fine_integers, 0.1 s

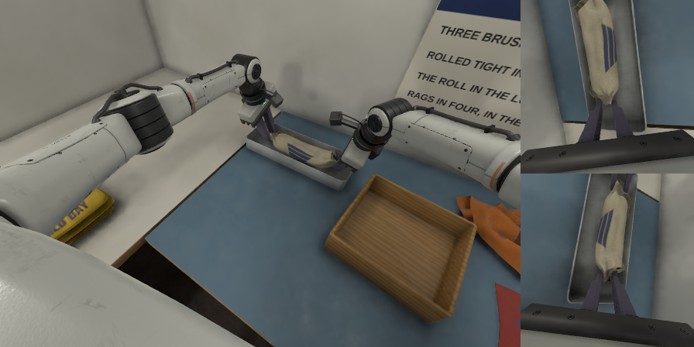R 676 27 34, 37 22 -90, 93 -16 35, 23. L 716 270 31, 32 -13 -94, -93 15 -34, 23. Base. Head 25 48. Camera 141 33 521, 61 28 -74, 42 -91 0
67634,2658,3364,22254,19824,6667,2311,71626,27050,3147,-18884,22496,-4613,2284,0,0,0,4383,8378

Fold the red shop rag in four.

67177,2222,4465,22254,19838,6650,2711,71279,27550,4246,-18865,22485,-4623,2684,-22,1,1,4407,8371
